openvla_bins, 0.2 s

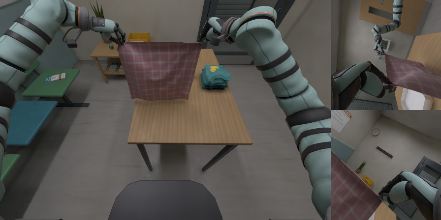R 137 -269 472, -32 12 94, -14 -99 8, 0, tips 11 33 105, 17 37 104, 3 39 106. L -168 -267 485, 34 13 93, -94 13 32, 0, tips 11 -30 104, 17 -36 103, 6 -38 105. Base. Head 0 48. Camera 1400, 0 -60 -80

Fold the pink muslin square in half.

127 138 130 126 127 127 0 128 128 128 128 128 128 128 128 128 129 137 130 127 129 129 0 128 128 128 128 128 128 128 128 128 128 128 128 128 128
